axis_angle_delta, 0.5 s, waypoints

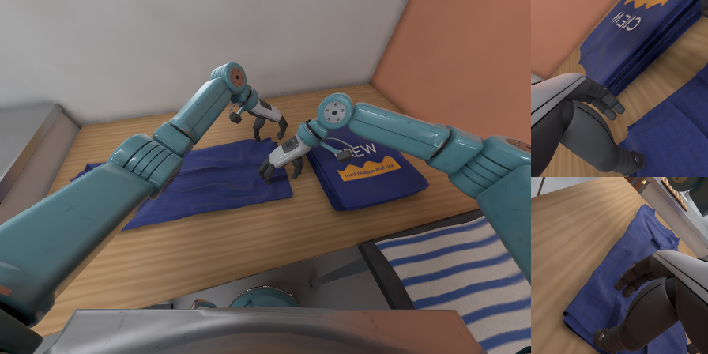R 462 -46 859, 0 0 -100, -19 98 0, 60, tips 15 9 124, 21 84 125, 4 84 125. L 632 -12 859, 1 0 -100, -23 97 0, 60, tips 15 -9 125, 21 -84 125, 4 -84 125. Base. Head 0 55. Camera 171 0 1276, 57 0 -82, 0 -100 0

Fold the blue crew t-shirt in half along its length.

right position: 0.6 -0.8 0.0; rotation: 0.03 0.00 1.00 1.0; gripper: 6.0; thumb: 0.0 0.0 0.0; index: 0.0 0.0 0.0; middle: 0.0 0.0 0.0
left position: -0.6 -1.0 -0.1; rotation: -0.01 -0.01 -1.00 0.9; gripper: 6.0; thumb: 0.0 0.0 0.0; index: 0.0 0.1 0.0; middle: 0.0 0.0 0.0
base: 0.0 0.0 0.0
